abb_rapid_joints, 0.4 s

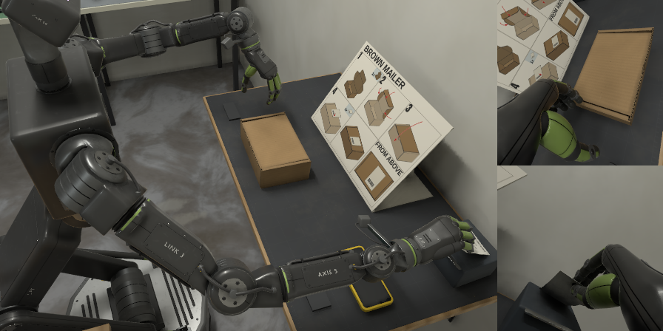R joints 43 41 -22 52 -26 6 71, 729 -489 138, 82 -6 -57, 57 -5 82, 0, tips 15 43 124, 21 54 125, 5 53 125, -12 50 121, -28 51 109. L joints 67 37 -53 83 81 -82 -12, 545 162 136, -18 3 -98, -62 78 13, 72, tips 15 -3 125, 21 -90 126, 4 -90 126, -13 -91 122, -28 -91 109. Torso joints 389. Base. Camera 98 -791 897, 28 64 -71, 92 -40 0
T_ROB_R: MoveAbsJ [42.8,40.5,-22.0,51.8,-26.2,6.0,71.0], vmax, fine, tool0;
T_ROB_R: g_MoveTo 0.0;
T_ROB_R: Set_thumb [15.4,43.3,123.7];
T_ROB_R: Set_index [20.6,54.2,125.2];
T_ROB_R: Set_middle [4.7,53.4,124.9];
T_ROB_R: Set_ring [-12.2,50.2,120.9];
T_ROB_R: Set_little [-28.0,51.0,109.5];
T_ROB_L: MoveAbsJ [66.9,36.9,-52.6,82.6,81.1,-82.0,-11.6], vmax, fine, tool0;
T_ROB_L: g_MoveTo 71.9;
T_ROB_L: Set_thumb [15.0,-3.1,124.8];
T_ROB_L: Set_index [21.3,-90.0,125.6];
T_ROB_L: Set_middle [3.7,-90.0,125.6];
T_ROB_L: Set_ring [-12.6,-91.2,121.6];
T_ROB_L: Set_little [-27.7,-91.0,108.6];
Set_torso [388.5];
Set_base [0.0,0.0,0.0];

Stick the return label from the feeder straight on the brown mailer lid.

T_ROB_R: MoveAbsJ [41.5,51.6,-32.1,69.2,-20.2,-6.4,78.6], vmax, fine, tool0;
T_ROB_R: Set_thumb [16.9,57.4,118.0];
T_ROB_R: Set_index [20.2,45.9,122.1];
T_ROB_R: Set_middle [4.4,48.1,122.3];
T_ROB_R: Set_ring [-12.3,50.5,121.1];
T_ROB_L: MoveAbsJ [66.9,36.9,-52.6,82.7,81.1,-82.0,-11.5], vmax, fine, tool0;
T_ROB_L: g_MoveTo 71.7;
T_ROB_L: Set_thumb [15.1,-3.0,124.8];
T_ROB_L: Set_index [21.3,-90.1,125.6];
T_ROB_L: Set_middle [3.6,-89.9,125.5];
T_ROB_L: Set_ring [-12.6,-91.5,121.6];
T_ROB_L: Set_little [-27.8,-91.8,108.5];
